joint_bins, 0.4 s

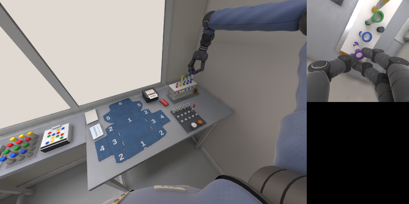R joints 119 44 -127 77 -76 27 77, 880 -475 232, 1 8 -100, 73 68 6, 0, tips 0 -10 174, 15 15 177, -15 -3 174. Torso joints 749. Base. Camera 137 -18 668, 70 -10 -71, -14 -99 0

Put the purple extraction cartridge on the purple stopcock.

130 129 128 129 126 128 128 0 128 106 140 128 150 138 128 141 135 128 128 128 128
